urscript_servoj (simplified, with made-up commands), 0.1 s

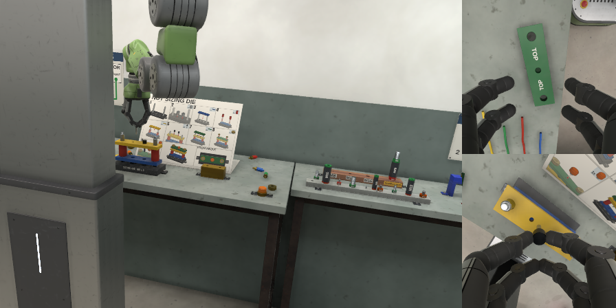R joints -37 5 69 31 131 132 -139, 473 99 187, 0 0 -100, 61 -79 0, 11, tips 19 -12 146, 18 14 146, -18 5 145, -18 -6 145. L joints 29 -13 46 80 119 149 89, 413 384 126, 0 0 -100, -100 1 0, 56, tips 18 36 146, 18 -36 146, -18 -36 146, -18 36 146. Torso joints 790. Base. Camera -742 -507 499, 94 19 -30, 22 -97 7
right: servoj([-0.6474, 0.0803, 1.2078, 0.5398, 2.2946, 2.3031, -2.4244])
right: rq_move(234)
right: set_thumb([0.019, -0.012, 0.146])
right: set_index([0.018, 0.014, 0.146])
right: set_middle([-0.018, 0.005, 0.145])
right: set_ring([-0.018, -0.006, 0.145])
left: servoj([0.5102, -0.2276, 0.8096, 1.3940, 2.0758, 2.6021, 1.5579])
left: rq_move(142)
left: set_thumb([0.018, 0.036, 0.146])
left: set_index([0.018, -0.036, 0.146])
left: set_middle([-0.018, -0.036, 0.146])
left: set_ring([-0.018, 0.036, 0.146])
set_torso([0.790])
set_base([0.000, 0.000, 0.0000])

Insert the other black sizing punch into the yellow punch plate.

right: servoj([-0.6680, 0.0882, 1.1544, 0.5619, 2.3315, 2.2569, -2.3761])
right: rq_move(255)
right: set_thumb([0.019, -0.002, 0.141])
right: set_index([0.018, -0.001, 0.139])
right: set_middle([-0.018, -0.009, 0.138])
right: set_ring([-0.018, 0.008, 0.138])
left: servoj([0.5087, -0.2278, 0.8098, 1.3943, 2.0754, 2.6027, 1.5589])
set_base([0.000, 0.000, -0.0001])
